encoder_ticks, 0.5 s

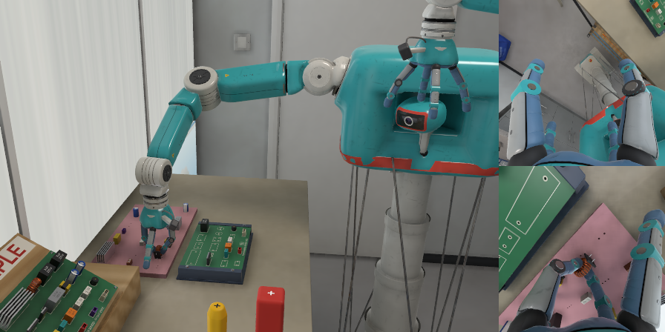R joints 13 85 -45 79 -87 57 -100, 313 -644 882, 0 1 -100, 6 -100 -1, 3, tips 0 -8 123, 96 0 109, 0 9 124, -96 0 109. L joints 118 22 -69 81 -63 98 -2, 350 -56 1304, 0 0 -100, 0 -100 0, 126, tips 0 73 123, 73 0 123, 0 -73 123, -73 0 123. Torso joints 571. Base. Camera 1305 -225 1512, -92 -17 -35, -19 98 2
2191,3020,1541,2942,1057,2697,912,3,0,-8,123,96,0,109,0,9,124,-96,0,109,3388,2296,1267,2966,1330,3164,2021,126,0,73,123,73,0,123,0,-73,123,-73,0,123,571,0,0,2048

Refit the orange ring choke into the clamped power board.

2176,3060,1550,3001,1068,2693,977,0,0,-3,121,88,0,115,0,4,121,-90,0,114,3388,2297,1267,2968,1330,3164,2022,126,0,73,123,73,0,123,0,-73,123,-73,0,123,571,0,0,2048
